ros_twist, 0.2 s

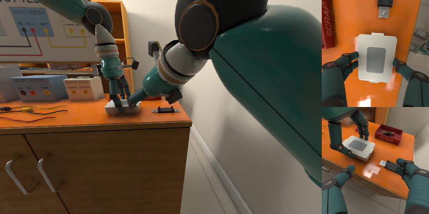R 440 157 67, 58 56 -59, 75 -65 13, 95, tips 0 -57 146, 12 56 147, -12 56 147. L 465 277 36, 12 -10 -99, -90 -43 -7, 72, tips 0 46 145, 12 -43 146, -12 -44 146. Base. Camera 171 31 164, 87 31 -38, 34 -94 0

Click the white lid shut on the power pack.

right_twist: {linear: {x: -0.009, y: -0.032, z: 0.033}, angular: {x: 0.00, y: 0.00, z: 0.00}}
right_gripper: {position: 0.095}
right_thumb: {thumb_x: 0.000, thumb_y: 0.000, thumb_z: 0.000}
right_index: {index_x: 0.000, index_y: 0.000, index_z: 0.000}
right_middle: {middle_x: 0.000, middle_y: 0.000, middle_z: 0.000}
left_twist: {linear: {x: 0.000, y: 0.000, z: -0.025}, angular: {x: 0.00, y: 0.00, z: 0.00}}
left_gripper: {position: 0.057}
left_thumb: {thumb_x: 0.000, thumb_y: 0.000, thumb_z: 0.000}
left_index: {index_x: 0.000, index_y: 0.000, index_z: 0.000}
left_middle: {middle_x: 0.000, middle_y: 0.000, middle_z: 0.000}
cmd_vel: {linear: {x: 0.000, y: 0.000}, angular: {z: 0.00}}
